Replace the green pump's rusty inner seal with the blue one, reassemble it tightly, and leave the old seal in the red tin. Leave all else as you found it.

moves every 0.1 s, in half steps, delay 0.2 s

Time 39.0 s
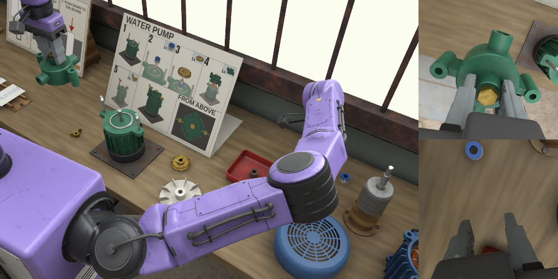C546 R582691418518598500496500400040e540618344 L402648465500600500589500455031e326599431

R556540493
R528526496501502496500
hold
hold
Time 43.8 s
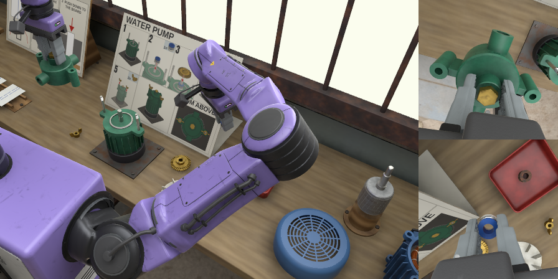C546 R509672435521597513554500416022e527599352 L402648466500600500589500455031e326599431

R340466525500466500500
R340468525500466502500
R340470525500464502500e425476562
R339472523500464502500e421480563
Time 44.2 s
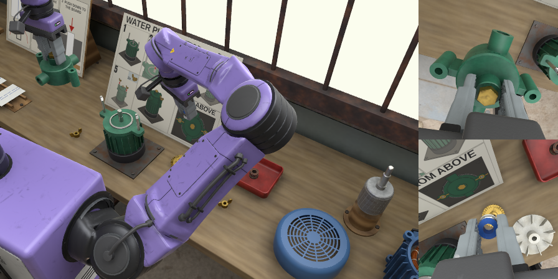C546 R485667438518597517569500427022e518594361 L402648466500600500589500455031e326599431

R339480521500468502500
R343492520500476502500
R368514515500484502500
R402532510
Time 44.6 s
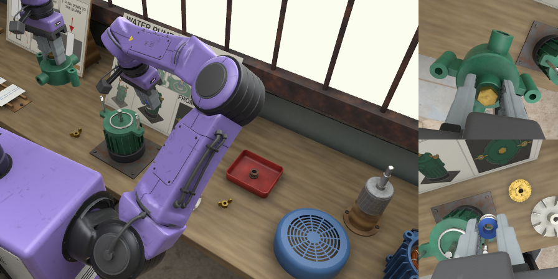C546 R461663442515597519580500441022e506592371 L402648466500600500589500455031e326599431

R442532506
R472522502
hold
hold
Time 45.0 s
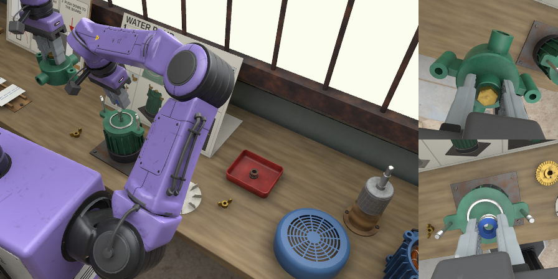C546 R446666444513597520583500445022e498593377 L402648466500600500589500455031e326599431

hold
hold
R500506498
R498514498
R498522498
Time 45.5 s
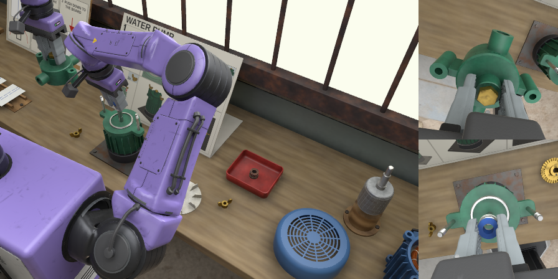C546 R445667444513597520583500445022e498594378 L402648466500600500589500455031e326599431

R500528498
R500538498
R500548498
R500558500
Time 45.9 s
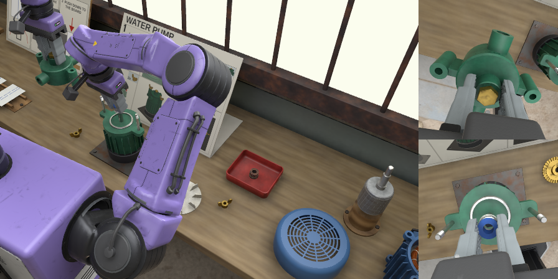C546 R445670444513597520583500445022e498595379 L402648466500600500589500455031e326599431

R500550500
R500530500
hold
R500506500
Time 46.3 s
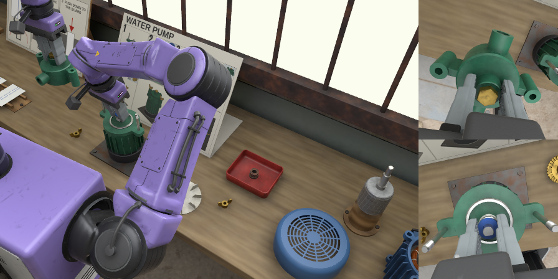C546 R445678444513597520583500445022e498598381 L402648466500600500589500455031e326599431

hold
hold
R500500500500500500522
hold
hold
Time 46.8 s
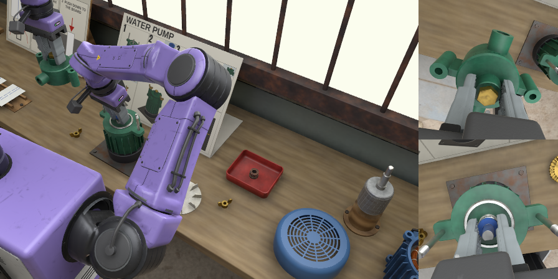C546 R445679444513597520583500445022e498598381 L402648465500600500589500455031e326599431

hold
R500484498
R500456498
R513430503
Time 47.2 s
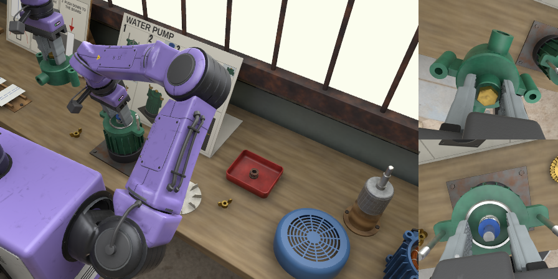C546 R445679444513597520583500445044e498598382 L402648466500600500589500455031e326599431

R533414513496500503500
R564432515493500506500
R598468508488500509500
R619516492486500509500
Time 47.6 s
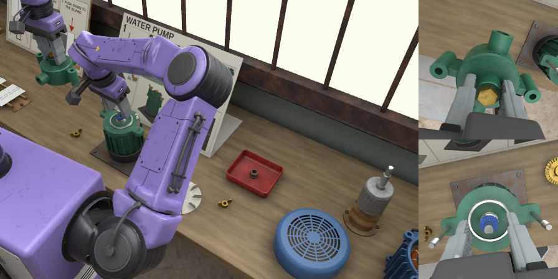C546 R447670445512597520583500445044e500595378 L402648466500600500589500455031e326599431

R625556472484500510500
R618584457484500510500
R608600447484500511500e578544461
R598612443484500511500e572550465
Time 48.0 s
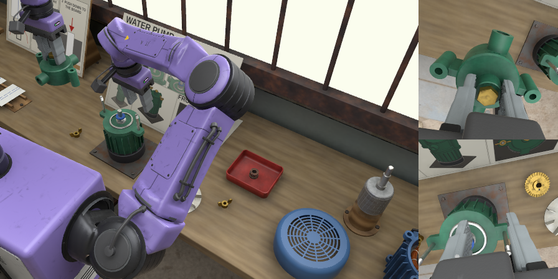C546 R464671444507599512583501445044e513599373 L402648466500600500589500455031e326599431

R588620441482500512500
R575618448486500509500
R555608460489500506500
R534584477
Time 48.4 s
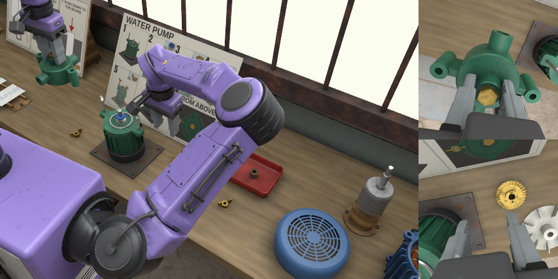C546 R479688436501600504584501445044e523607368 L402648466500600500589500455031e326599431

R516550487
hold
hold
R502502498
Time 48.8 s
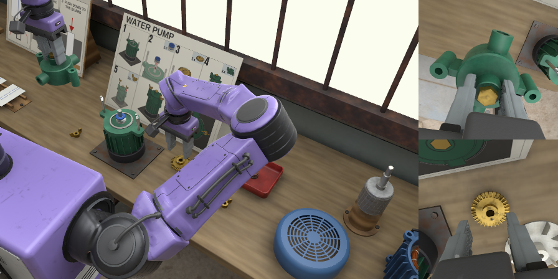C546 R485701432499600500584501445044e526612367 L402648466500600500589500455031e326599431

hold
hold
R500518500
R500534500
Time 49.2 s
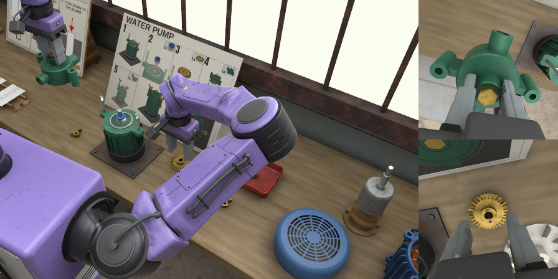C546 R485702432499600500584501445044e527612367 L402648466500600500589500455031e326599431

R500546498
R500546500
R500532498
R500518500
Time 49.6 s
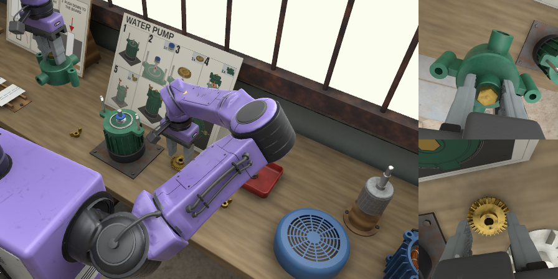C546 R485707432499600500583500445044e526615369 L402648466500600500589500455031e326599431

hold
hold
hold
R500498498500500500460
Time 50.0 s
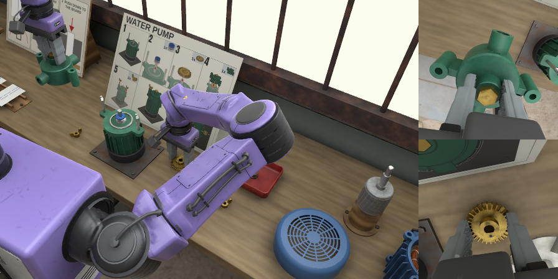C546 R485710432499600500583501445044e526616370 L402648466500600500589500455031e326599431

R500498498500500500460
R500498498500500500461
hold
hold
hold
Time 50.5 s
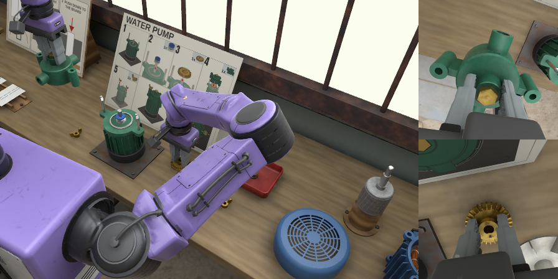C546 R485710432499600500583500445023e526616370 L402648466500600500589500455031e326599431

R500488498
R498472500
R491440506
R483410516
R467386527
R453378538
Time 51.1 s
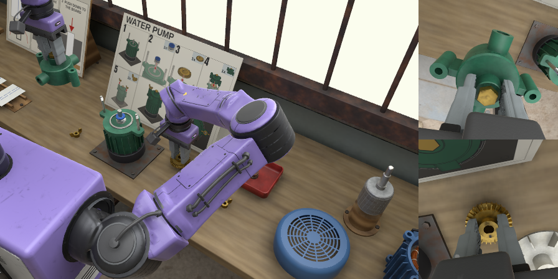C546 R484703433499600500583501445023e526613369 L402648466500600500589500455031e326599431

R442376547
R433380551
R427384552
R420388549500502500500
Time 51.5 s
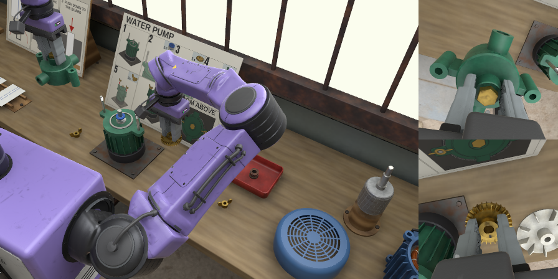C546 R477685440500600500583500445023e520606371 L402648466500600500589500455031e326599431

R408394539
R397404527
R385426506
R381452490
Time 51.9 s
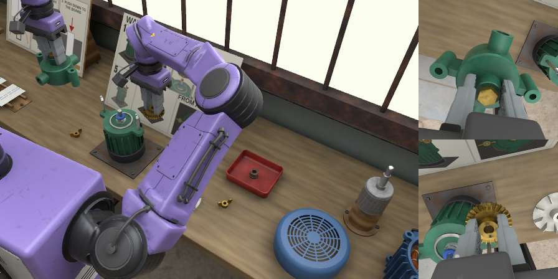C546 R463668447500600499583500444023e508600377 L402648466500600500589500455031e326599431

R400490480
R428516480
R460524486
hold
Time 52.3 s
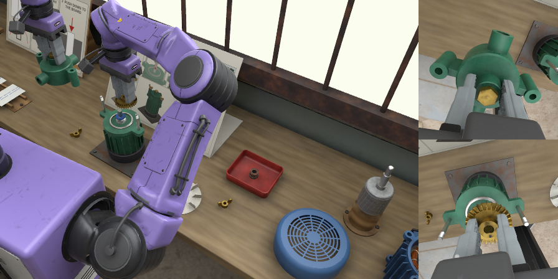C546 R447664445500600500583500444023e500598380 L402648466500600500589500455031e326599431

hold
hold
hold
hold
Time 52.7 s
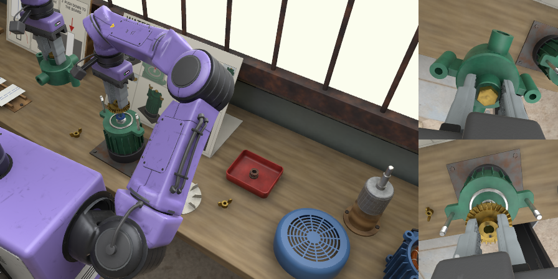C546 R445666444500600500583500444023e500599381 L402648466500600500589500455031e326599431

R502506498e498496498
R501514496
R501522496
R499528496
R500534498
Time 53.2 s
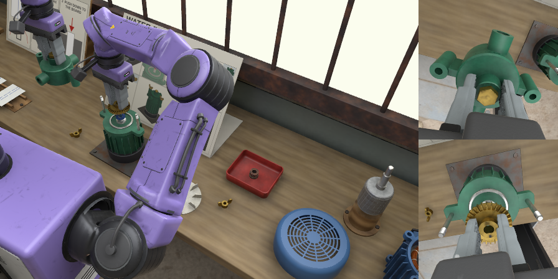C546 R445668444500600500583500444023e500599381 L402648466500600500589500455031e326599431

R500536498
R500528498
hold
hold
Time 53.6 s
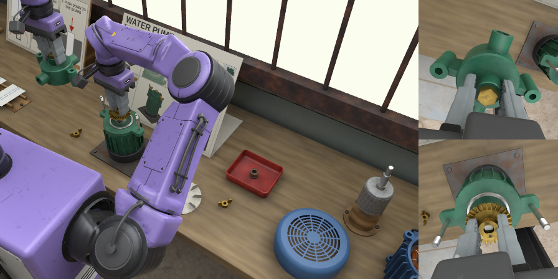C546 R445673444500600500583500444023e500601382 L402648466500600500589500455031e326599431

hold
R500502498500500500521
hold
hold
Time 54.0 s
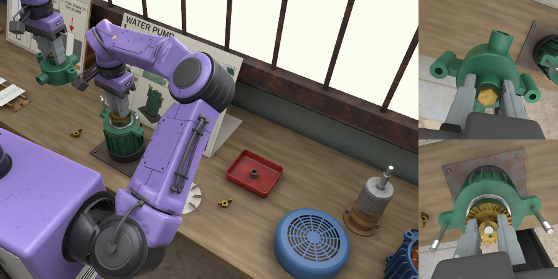C546 R445674444500600500583500444035e500601383 L402648466500600500589500455031e326599431

hold
R502496498
R502486498
R505472495
R521448485500502500500
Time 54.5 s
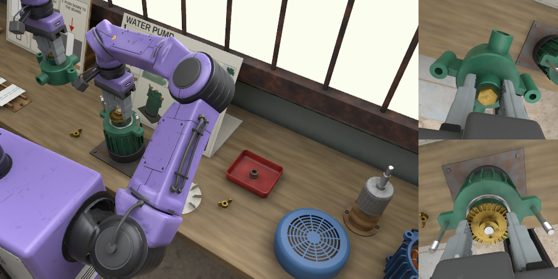C546 R445674444500600500583500444044e500601383 L402648466500600500589500455031e326599431

R543428469500504500500
R575432448500508500500
R600454428500510500500
R617488414500512500500
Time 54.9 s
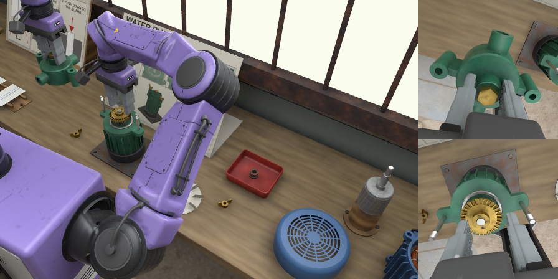C546 R450665441500600500582500443044e504597377 L402648466500600500589500455031e326599431

R626514410500514500500 L505494495
R626536410500514500500e593512395 L520492488
R623550413498514500500 L540490477
R621562416498512498500 L570486461
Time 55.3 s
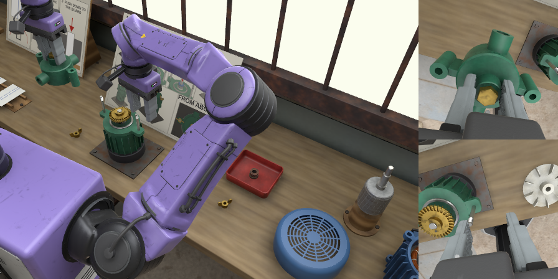C546 R468665428499600501578501438044e519597362 L403648465500600500589500455031e326599431

R619570416498514498500 L593482448
R620574418498512498500 L612480440
R618576418500514500500 L619480434e596454501
R616578419500514500500 L623484434
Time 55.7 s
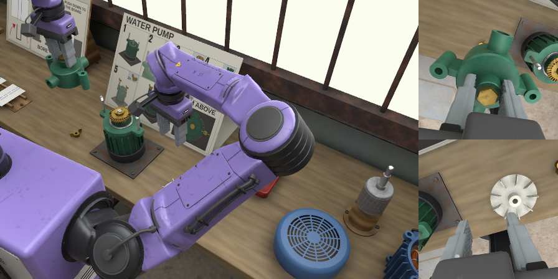C546 R487675416499600501574501432044e531602347 L415646459500600500589500455031e336592431

R614580421500514500500 L621488432
R611588424498512498500 L617500435
R604594429498510498500 L610512438e597482496
R582594442 L584524454
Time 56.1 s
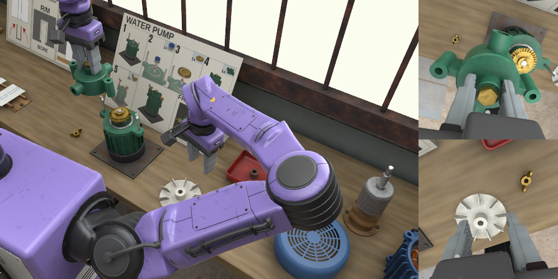C546 R504686405499600501569502427044e539612330 L433645450499600500589500455031e352586431

R557586460 L555532470
R530562477500502498500 L525526485
R512536489 L507516494500500498500
hold
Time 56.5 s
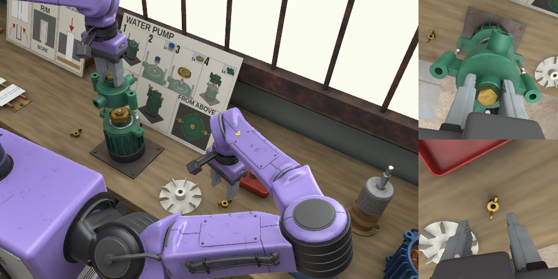C546 R515700397499600500567501425044e542620322 L445650444499600500589501455031e362585432

hold
hold
hold
R500516498500514500500 L500502500
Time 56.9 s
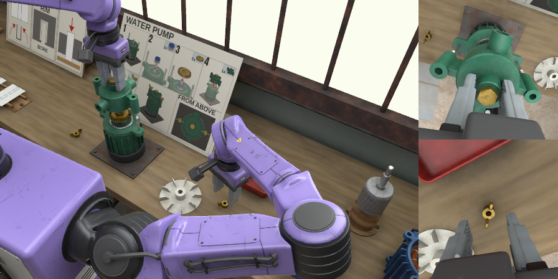C546 R516702397500600500566501425044e542621321 L445651443500600500589500455031e362586432

R498532498500528500500 L500510502498500500500
R498546498500534500500 L500520502
R500548500500530500500 L500528502
R500544500 L500538500
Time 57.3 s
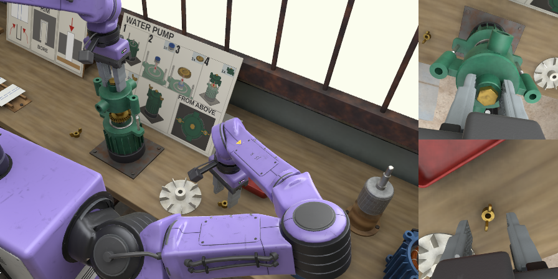C546 R516705397500600500558500419044e542622323 L445652444500600500589500455031e362586432

R500536500 L498546498
L500554498e506518519
R500512498500502500460 L500556498
R500504500500500500460 L500552498
